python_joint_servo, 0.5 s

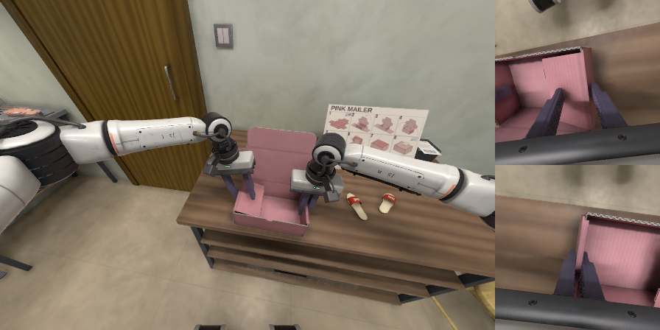R joints 72 42 -81 102 -104 90 -109, 453 -187 719, 1 -1 -100, 19 98 -1, 8. L joints 89 20 -98 82 -80 70 -131, 491 12 755, -5 -25 -97, 19 95 -25, 50. Torso joints 233. Base. Head 0 43. Camera 152 0 1208, 73 0 -68, 0 -100 0
right.servo_j([1.255, 0.731, -1.417, 1.788, -1.821, 1.568, -1.909])
right.gripper.move(0.008)
left.servo_j([1.552, 0.348, -1.713, 1.430, -1.394, 1.227, -2.294])
left.gripper.move(0.050)
torso.move(0.233)
base.move(0.000, 0.000, 0.000)
head.move(0.001, 0.750)

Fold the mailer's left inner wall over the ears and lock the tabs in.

right.servo_j([1.261, 0.727, -1.428, 1.780, -1.812, 1.564, -1.912])
right.gripper.move(0.007)
left.servo_j([1.617, 0.132, -1.859, 1.327, -1.476, 1.348, -2.158])
left.gripper.move(0.040)
torso.move(0.231)
